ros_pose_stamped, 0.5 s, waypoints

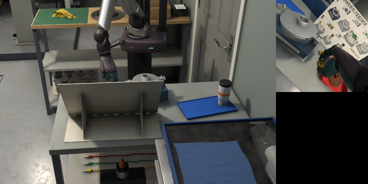R 613 -85 80, 0 -1 -100, 91 42 0, 22, tips 15 28 124, 24 65 125, 6 65 125, -10 40 59, -21 40 54. Base. Camera 2093 168 958, -84 -7 -53, -8 100 0
pose: {position: {x: 0.6128, y: -0.0854, z: 0.0798}, orientation: {x: 0.539, y: 0.842, z: -0.003, w: 0.001}}
gripper: {position: 0.0219}
thumb: {thumb_x: 0.0154, thumb_y: 0.0280, thumb_z: 0.1238}
index: {index_x: 0.0239, index_y: 0.0649, index_z: 0.1251}
middle: {middle_x: 0.0060, middle_y: 0.0648, middle_z: 0.1253}
ring: {ring_x: -0.0096, ring_y: 0.0403, ring_z: 0.0589}
little: {little_x: -0.0212, little_y: 0.0399, little_z: 0.0539}
base: {forward: 0.0000, left: 0.0000, turn_left: 0.000}

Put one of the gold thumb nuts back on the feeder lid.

pose: {position: {x: 0.6352, y: -0.0341, z: 0.1624}, orientation: {x: 0.222, y: 0.975, z: -0.002, w: 0.000}}
gripper: {position: 0.0071}
thumb: {thumb_x: 0.0163, thumb_y: 0.0440, thumb_z: 0.1192}
index: {index_x: 0.0227, index_y: 0.0572, index_z: 0.1231}
middle: {middle_x: 0.0058, middle_y: 0.0562, middle_z: 0.1222}
ring: {ring_x: -0.0105, ring_y: 0.0418, ring_z: 0.0559}
little: {little_x: -0.0214, little_y: 0.0415, little_z: 0.0511}
base: {forward: 0.0002, left: 0.0000, turn_left: 0.001}
